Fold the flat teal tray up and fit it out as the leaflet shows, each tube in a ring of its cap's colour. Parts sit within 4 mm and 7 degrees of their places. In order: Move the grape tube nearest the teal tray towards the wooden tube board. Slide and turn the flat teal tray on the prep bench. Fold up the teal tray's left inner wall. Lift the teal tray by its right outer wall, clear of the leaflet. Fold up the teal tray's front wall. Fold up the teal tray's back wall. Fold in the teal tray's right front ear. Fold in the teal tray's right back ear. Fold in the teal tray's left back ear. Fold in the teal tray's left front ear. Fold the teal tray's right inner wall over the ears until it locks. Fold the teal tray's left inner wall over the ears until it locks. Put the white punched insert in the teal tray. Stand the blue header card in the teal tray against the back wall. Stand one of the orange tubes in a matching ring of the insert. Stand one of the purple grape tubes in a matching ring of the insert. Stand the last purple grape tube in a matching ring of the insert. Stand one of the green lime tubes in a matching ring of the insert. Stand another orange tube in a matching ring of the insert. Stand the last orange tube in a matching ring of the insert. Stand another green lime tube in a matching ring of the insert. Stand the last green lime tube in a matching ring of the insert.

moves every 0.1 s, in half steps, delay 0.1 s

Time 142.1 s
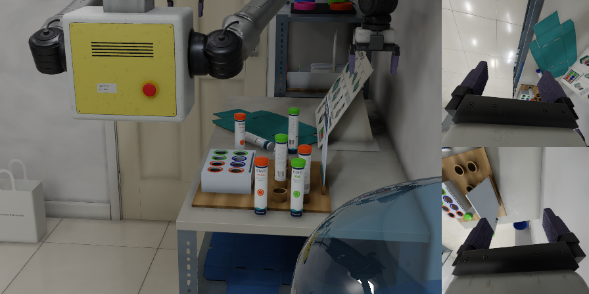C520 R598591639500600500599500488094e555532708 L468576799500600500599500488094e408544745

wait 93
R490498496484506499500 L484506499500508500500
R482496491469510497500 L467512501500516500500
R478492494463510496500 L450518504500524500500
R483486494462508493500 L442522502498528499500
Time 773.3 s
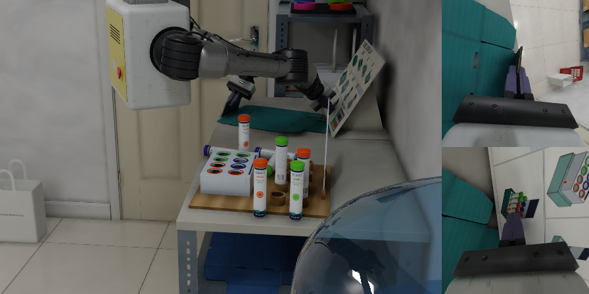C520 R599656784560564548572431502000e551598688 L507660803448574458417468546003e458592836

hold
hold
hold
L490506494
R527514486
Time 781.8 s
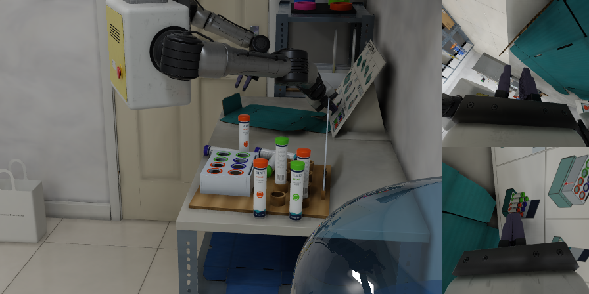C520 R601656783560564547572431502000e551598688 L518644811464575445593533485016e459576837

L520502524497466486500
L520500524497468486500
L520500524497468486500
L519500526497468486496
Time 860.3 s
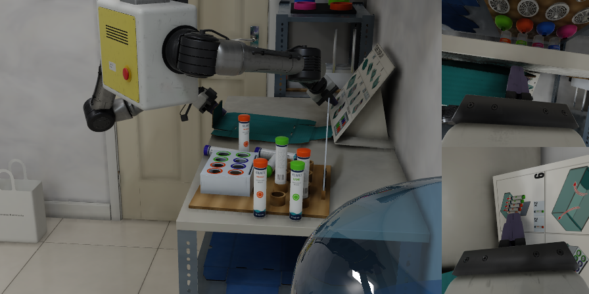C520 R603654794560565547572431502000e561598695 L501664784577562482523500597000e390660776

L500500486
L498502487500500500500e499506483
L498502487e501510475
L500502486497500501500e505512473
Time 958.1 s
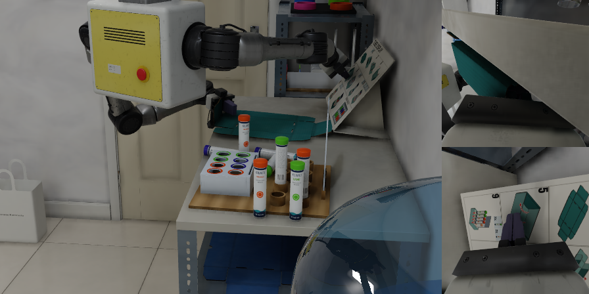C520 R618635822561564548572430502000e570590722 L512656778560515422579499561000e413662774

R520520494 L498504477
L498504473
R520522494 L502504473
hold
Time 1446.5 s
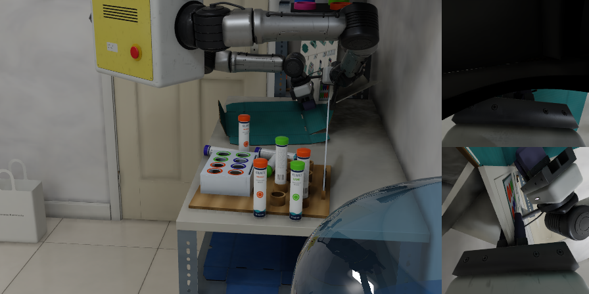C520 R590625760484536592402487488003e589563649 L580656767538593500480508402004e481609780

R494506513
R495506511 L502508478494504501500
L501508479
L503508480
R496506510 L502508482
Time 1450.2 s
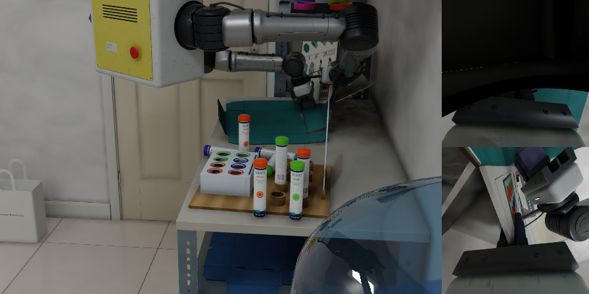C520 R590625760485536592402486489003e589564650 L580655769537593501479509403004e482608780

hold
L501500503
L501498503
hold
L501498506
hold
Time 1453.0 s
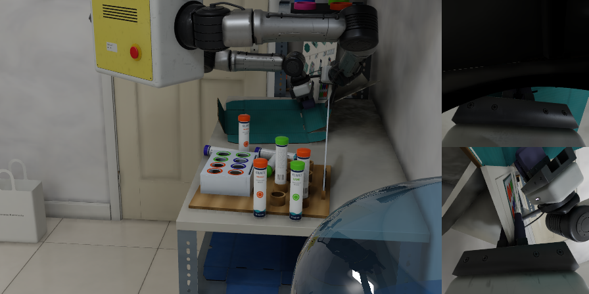C520 R590625761485536592401486490003e589564650 L579655770537593504479512403004e482608781

L500496507500496496500
L500496507502496497500
L501496506501496498500
L501496506499496497500
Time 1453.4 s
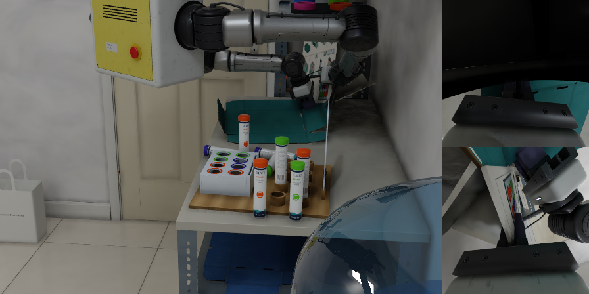C520 R590625761485536592402486490003e589564650 L579655770538592509481517403004e482608781

L501496506500496496500
L501496506500496496500
L501496506499496497500
L501496506499496497500
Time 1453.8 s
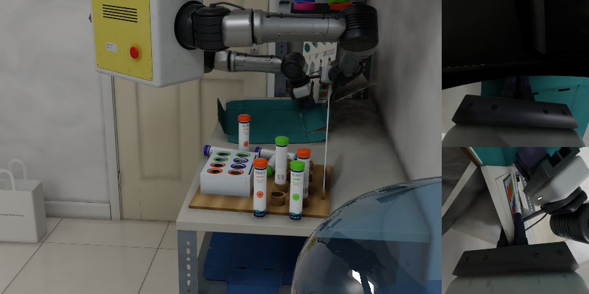C520 R590625761485536592402486490003e589564650 L580655770539591513483521404004e482608781

L501496506502496497500
L501496506502496497500
L501496506499496497500
L501496506499496497500
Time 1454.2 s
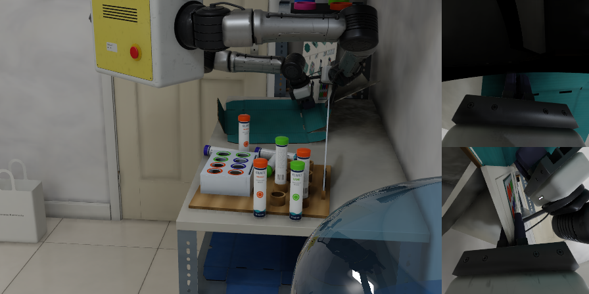C520 R590625761485536592402486490003e589564650 L580655770540590518485526405004e482608781

L501496506500496496500
L501496506502496497500
L501496506502496497500
L500496507502494497500
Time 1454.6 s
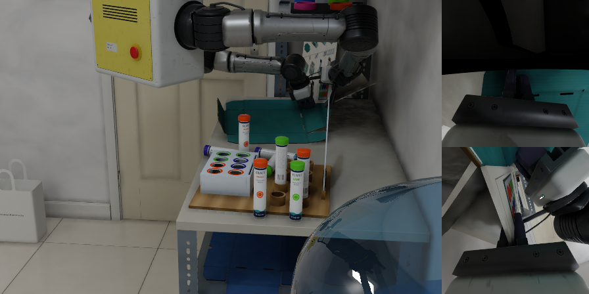C520 R590625761485536592401486490003e589564650 L579655771540589522487529405004e482608780

L500496507502494497500
hold
L501496506499496497500
hold
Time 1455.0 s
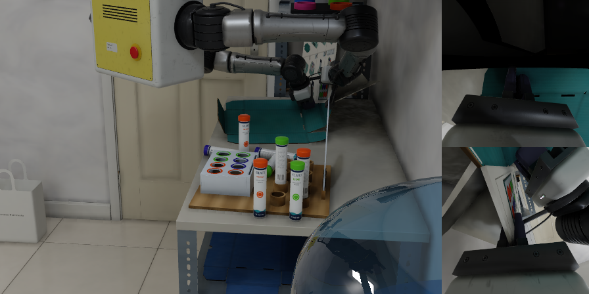C520 R590625761485536592401486490003e589564650 L579655771541588525488532406004e482608780

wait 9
L500496507
R501506491
L502496508
R502508489 L501494510
hold
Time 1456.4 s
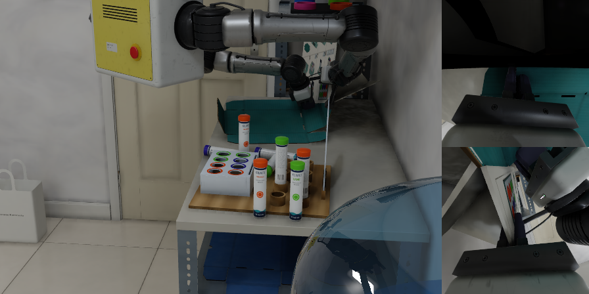C520 R590625761486536592401486490003e589564650 L579655771541588526488533406004e482608780

R502508489 L503494511
L502494513
R500508488
L502492515
R501508487
hold
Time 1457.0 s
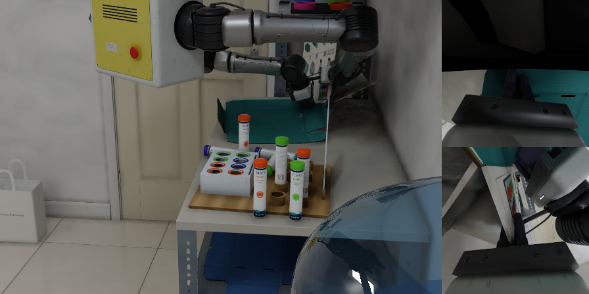C520 R590625761486536592401486491003e589565649 L580655771541588526488533406004e482608780

R501510487 L502492515
hold
R500510486 L501492517
L501492517
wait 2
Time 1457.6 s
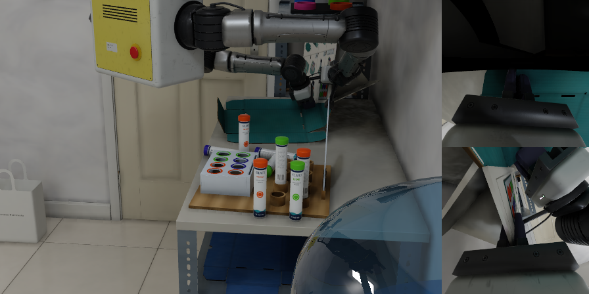C520 R590625761486536592401486491003e589565649 L580654771541588526487534407005e482608780

R501510484 L502492520
L502492520496494495500
L500494519494490494500
L501494517491486495500
L501494517490482494500
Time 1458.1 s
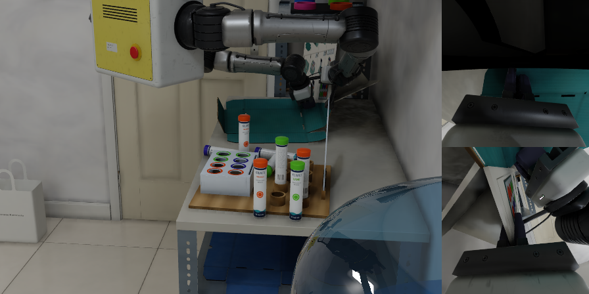C520 R590625761486536592401487490003e589564649 L579654771541587526488534407005e482608780

R502510485 L503492518488480493500e495498509
L503492518487478490500e494498510
L502492520486474489500
L502492520484472488500
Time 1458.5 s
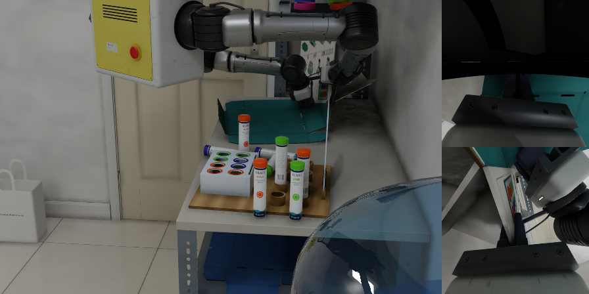C520 R589625761484537592401489487003e589562651 L579655771541587526492532406005e482608780

L502492520483472489500
L503490521484470488500
L503490521482468487500
L501490522482470487500
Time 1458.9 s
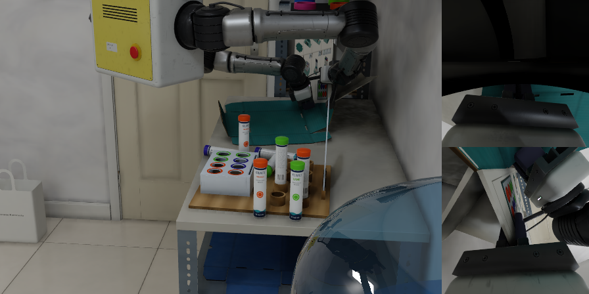C520 R588624761482537591402489485006e589561652 L579655771540588526498530405005e482608780

L501490522484472488500
L501490522489482491500
L503490521493492493500
L503490521496498495500
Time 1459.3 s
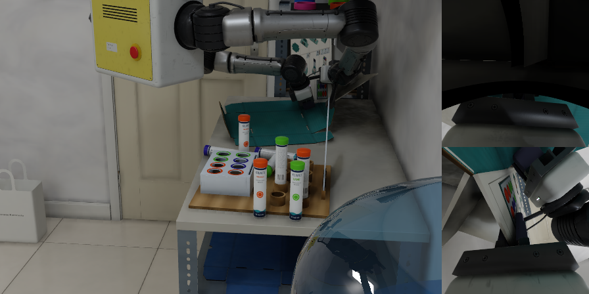C520 R589624761482537591402489485006e589562651 L579655771540588526500529404004e482608780

L502492520500502496500
L503492518502504497500
L504492517504508500500
L502492515505512503500
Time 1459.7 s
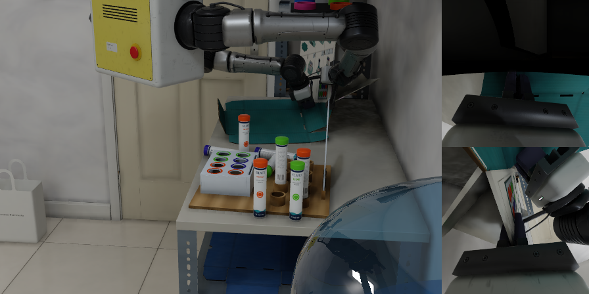C520 R590625760485536592401488489003e589564649 L580654772541587526491532406004e482607781

L502492513507518504500
L501494510509520505500
L502496508510524506500
L502496508510526506500
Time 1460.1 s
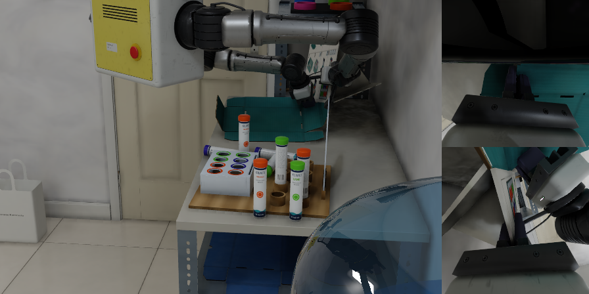C520 R591625759489537592401485494005e589567647 L580654773541588526481536409004e482606781

L501496506509522505500
L501496506503510502500
L501496503498500499500
L501498503495492497500
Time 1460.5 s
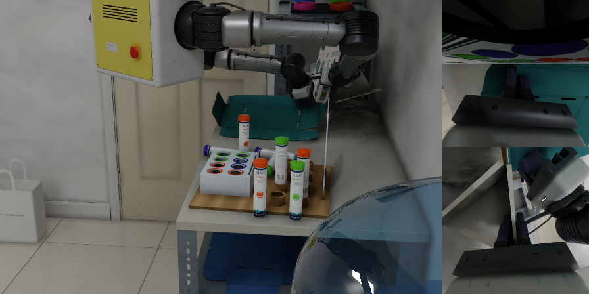C520 R591626759490538592401485495008e589566646 L580654773541587526476538411004e482606782

L502498504491486495500
L501496506490484494500
L500496507488484493500
L500496507486482492500
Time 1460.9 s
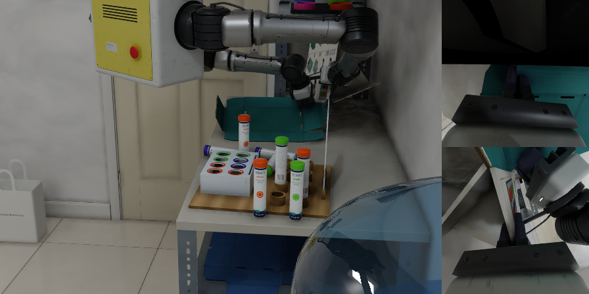C520 R590625760488538592401485493003e589564648 L580654772541587528487536408004e482607781

L501494510483476489500
L503492511481472488500
L503492514481468488500e494502506
L502492515481466486500
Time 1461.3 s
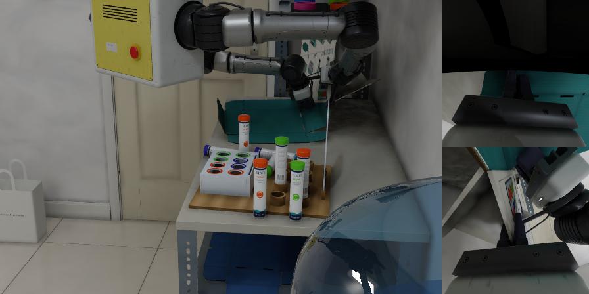C520 R589625760484538591401489487003e589562651 L579655771541588526494531405004e482608780

L501492517482466487500
L503492518487478490500
L503490518493490493500
L503490518496498495500
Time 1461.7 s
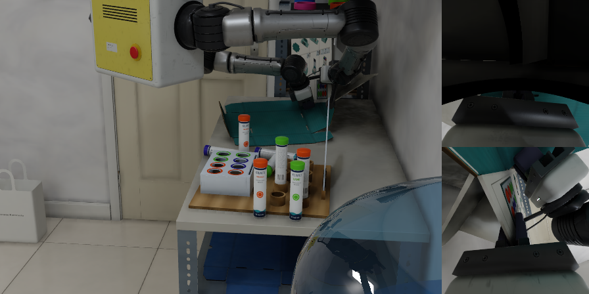C520 R589625761482538591402489485006e589561651 L579655771540588526500529404004e482608780

L503490518499504497500
L504490517501506498500
L503492514504508500500
L503492511506514501500
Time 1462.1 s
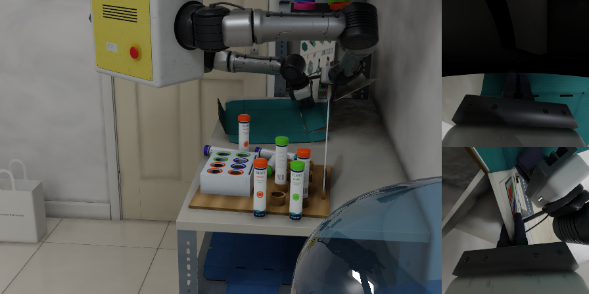C520 R590625760485537592401488489003e589564649 L580654772541588526491532406004e482607781

L503494511507518504500
L501494510509522505500
L502494508510524506500
L501496506512526507500
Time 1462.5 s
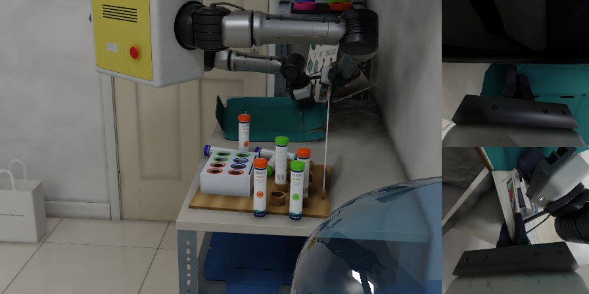C520 R591625759489537592401485494005e589567646 L580654773541588526481536408004e482606782

L502496504510524506500
L503496502505516503500
L502496501502506501500
L502496501498500499500
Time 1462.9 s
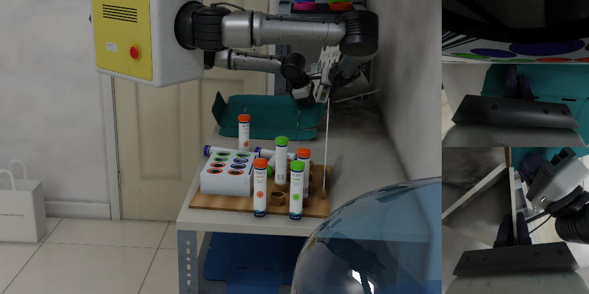C520 R591626759490538592401485495010e589567646 L580654773541588526474538411003e482605782

L502498501497498498500
L501498503497498498500
L501496503495496497500
L502496504492496497500
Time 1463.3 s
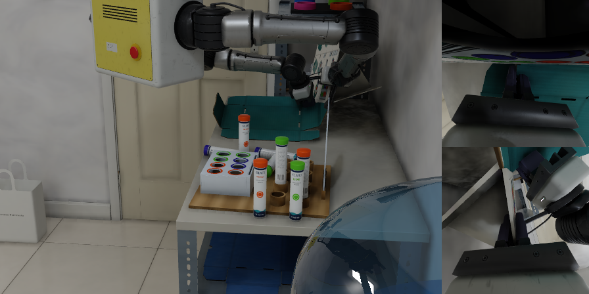C520 R590625759489538592401485495006e589566647 L580654773541587528480538410004e482606781

L502496504492494497500
L502496504492494497500
L500496504493494496500
L500496504491494495500
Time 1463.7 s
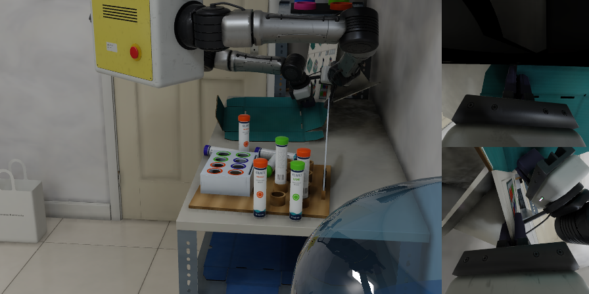C520 R590625759488538592401485493003e589564648 L580654773541587527486535408004e482607781

L501496506490494496500
hold
L503494507495496497500
hold
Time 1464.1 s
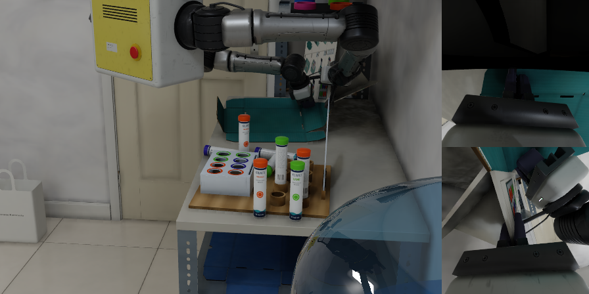C520 R590625760487539591401486492003e589564649 L580654773540587527488534407004e482607781

hold
L502494508497500498500
L503494507498504499500
L503494507500508500500
L501496506502512501500
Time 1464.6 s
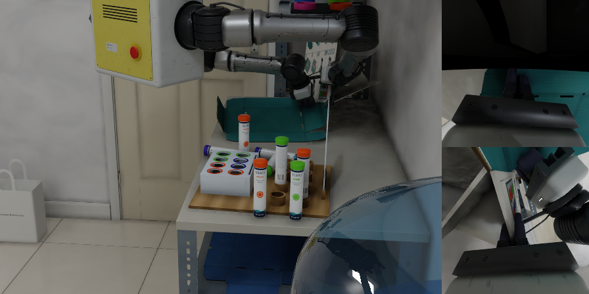C520 R590625759488538592401486493003e589565648 L580654773541587527487535407004e482607781

L500496504503514502500
L500496504505516503500
L501496503507518504500
L502496504507520504500
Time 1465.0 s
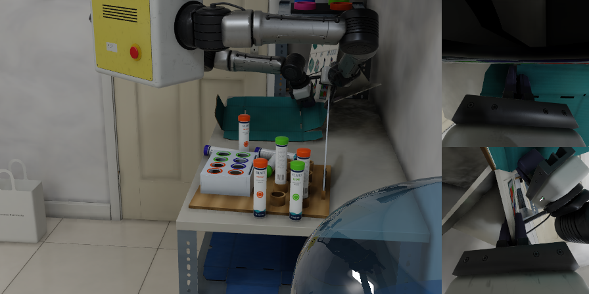C520 R591625759489538592401485495005e589566647 L580654773541587526481537409004e482607781

L501496503507520504500
L501496503509520505500e502486508
L502498501509520505500
L503498499507522507500
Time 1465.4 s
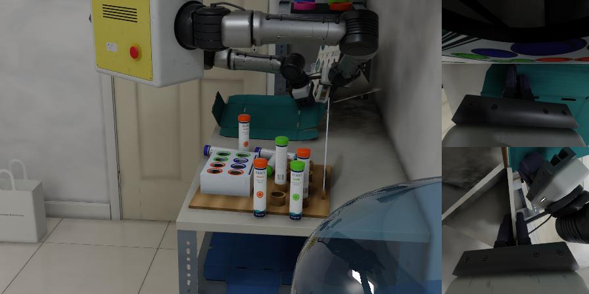C520 R591626758490538592401485495010e589566646 L580654774541587527474539412003e482605782

L502498497507522507500
L502498497509522505500
L502498497509520505500
L500498496507520504500
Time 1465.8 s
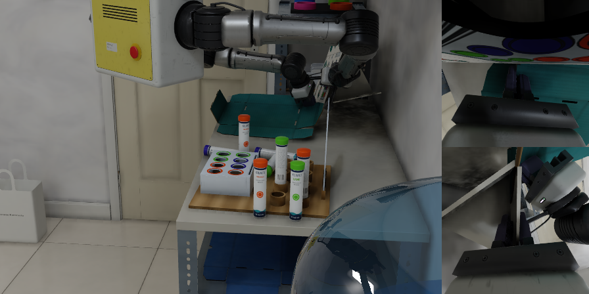C520 R591626758490539592401485496015e589566646 L580653774541587527467541415003e483604782

hold
L501500494
L501500494505514503500
hold
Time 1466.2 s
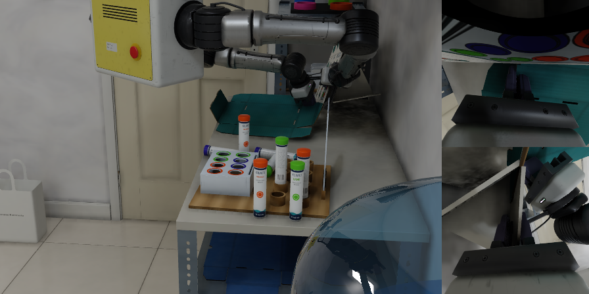C520 R591626758490539592401485496017e589566646 L580653774541587527466542416003e483604782

hold
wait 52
L501500494503512502500
L501500494502508501500
L500500496500504500500
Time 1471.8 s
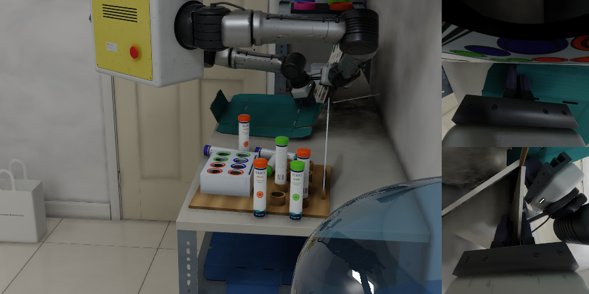C520 R590626758489539591401485495017e589565646 L580654774540587527466542416003e483604782

L500498496498502499500
L500498496497502498500
L500498496497500498500
L502498497496500500500
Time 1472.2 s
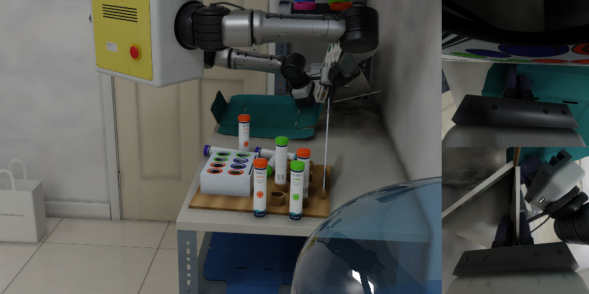C520 R590626758489539591401485494013e589565647 L580654774541587528472541413003e483605782

L501498498494500499500
L501498498494500499500
L500498500494498499500
L502498501494498499500
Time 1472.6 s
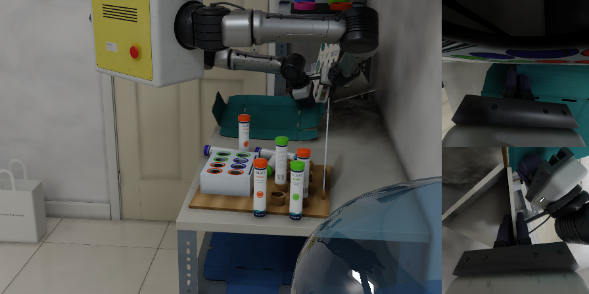C520 R590626759489539591401485494009e589565647 L580654773541587528477539411004e482606782

L502496501494498499500
L502496501494498499500
L502498501492496497500
L501498503492496497500
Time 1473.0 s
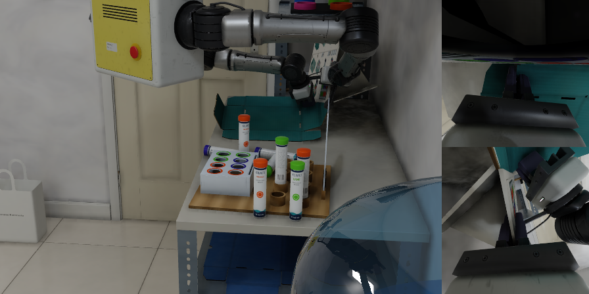C520 R590625759489539592401485494004e589565647 L580654773541587527483537409004e482606781

L501496503493494496500
L501496503493494496500
L501496503492494497500
L501496506490494496500
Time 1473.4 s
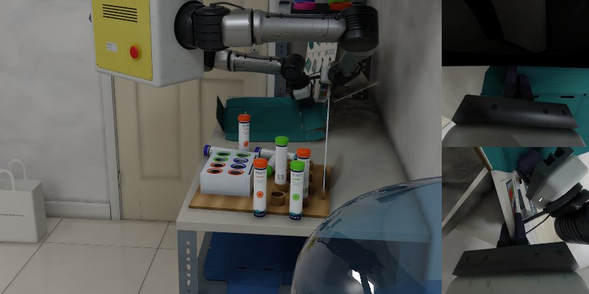C520 R590625759487539591401486492003e589564648 L580654773541587528487536407004e482607781

L501496506490494496500
L501496506490496496500
L501496506488496497500
L502496504488498497500
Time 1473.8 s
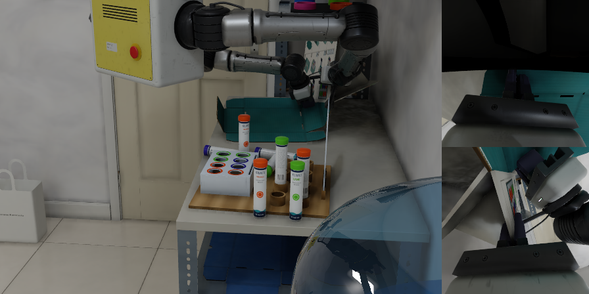C520 R590625759487539591401486491003e589563649 L580654773540588526487533407004e482607781

L502496504487498499500
L502496504485500498500
L501496506485500498500
L501496506484500499500
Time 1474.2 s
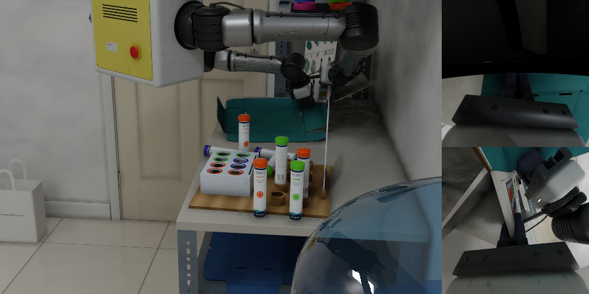C520 R590625760487539591401486492003e589563649 L580654772540589521486529405004e482607781

L501496506484500499500
L501496506484500499500
L501496506484500499500
L501496506484500499500
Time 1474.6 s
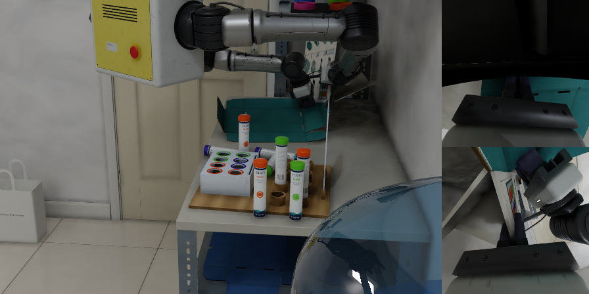C520 R590625760487539591401486492003e589564649 L580655772539591515483523404004e482607781

L501496506484500499500
L501496506484500499500
L501496506484500499500
L501494506484500499500
